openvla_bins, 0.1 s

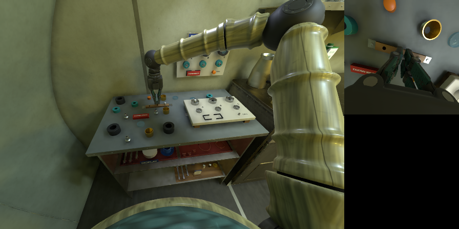R -94 -92 711, 0 77 64, 99 -9 11, 8. Base. Head -8 40. Camera 438, 0 -76 -64

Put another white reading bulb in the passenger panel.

130 118 120 128 128 128 0 128 128 128 128 128
